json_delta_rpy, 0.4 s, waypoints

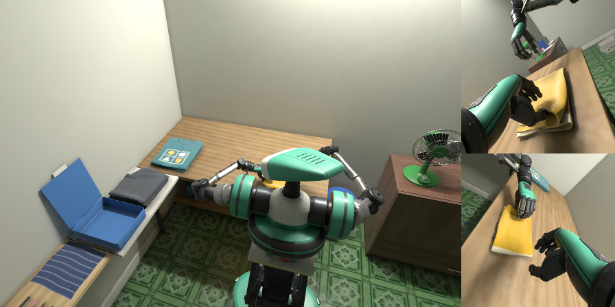R 557 -57 133, 3 8 -100, 31 95 8, 36, tips 15 21 124, 21 73 125, 4 73 125, -12 73 121, -27 75 110. L 514 154 42, 15 -44 -88, -31 83 -47, 28, tips 15 -25 124, 21 -68 125, 4 -68 125, -12 -69 122, -28 -71 109. Base. Camera -763 -4 1238, 75 24 -61, 28 -96 -3

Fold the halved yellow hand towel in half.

{"right": {"position": {"x": -0.1, "y": 0.0, "z": 0.0}, "thumb": {"thumb_x": 0.1, "thumb_y": -0.1, "thumb_z": 0.0}, "index": {"index_x": 0.0, "index_y": 0.1, "index_z": 0.0}, "ring": {"ring_x": 0.0, "ring_y": 0.1, "ring_z": 0.0}, "little": {"little_x": 0.0, "little_y": 0.2, "little_z": 0.0}}, "left": {"position": {"x": -1.6, "y": 2.7, "z": -1.7}, "rotation": {"roll": -0.1, "pitch": -0.1, "yaw": 0.0}, "grip": 0.18, "thumb": {"thumb_x": 0.0, "thumb_y": -6.2, "thumb_z": 0.0}, "index": {"index_x": 0.0, "index_y": 5.9, "index_z": 0.1}, "middle": {"middle_x": 0.0, "middle_y": 7.4, "middle_z": 0.1}, "ring": {"ring_x": 0.0, "ring_y": 7.9, "ring_z": 0.0}, "little": {"little_x": 0.9, "little_y": 8.4, "little_z": 0.0}}, "base": {"forward": -0.2, "left": 0.0, "turn_left": 0.0}}
